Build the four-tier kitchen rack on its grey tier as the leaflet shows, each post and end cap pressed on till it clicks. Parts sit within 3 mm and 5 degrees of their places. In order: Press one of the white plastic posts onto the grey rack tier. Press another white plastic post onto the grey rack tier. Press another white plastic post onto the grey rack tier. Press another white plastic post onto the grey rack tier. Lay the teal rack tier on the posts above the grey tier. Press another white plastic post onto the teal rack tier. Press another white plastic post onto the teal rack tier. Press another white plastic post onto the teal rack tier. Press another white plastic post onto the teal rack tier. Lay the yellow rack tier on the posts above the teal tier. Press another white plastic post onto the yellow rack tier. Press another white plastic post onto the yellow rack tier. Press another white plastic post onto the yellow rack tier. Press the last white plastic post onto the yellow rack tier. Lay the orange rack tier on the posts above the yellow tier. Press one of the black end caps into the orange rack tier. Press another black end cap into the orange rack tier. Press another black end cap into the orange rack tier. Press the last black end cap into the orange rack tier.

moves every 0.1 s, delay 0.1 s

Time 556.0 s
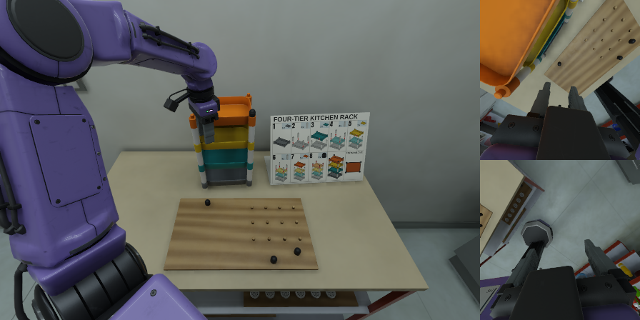C544 R643568225500600500580500440094e559509222 L474606377500600500551500414038e448515307 E538544

L488567493
L493568496
L497568498
L499569499
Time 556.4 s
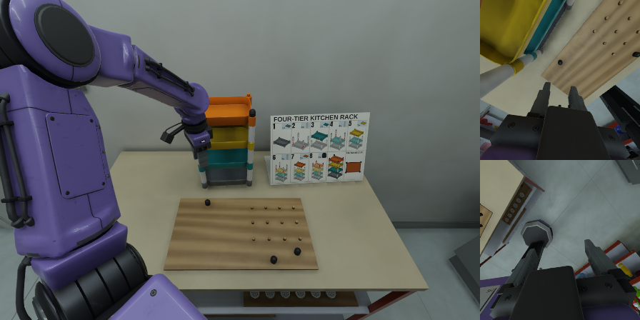C544 R643568225500600500580500440094e559509222 L470628375499600499551500414038e449521316 E538544

L500569499
L501569500501500499500
L501567500
L501563501
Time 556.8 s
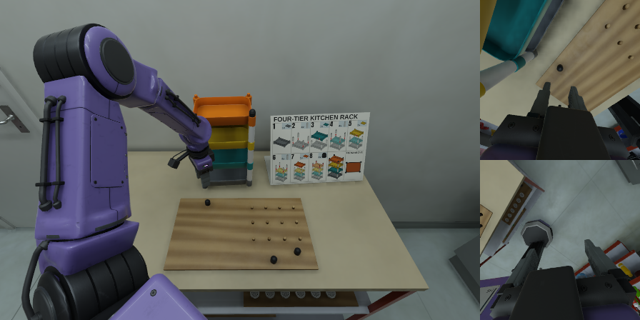C544 R643568225500600500580500440094e559509222 L470652374500600499551499414038e453533327 E538544

L500551501
L500537500
L501520500
hold
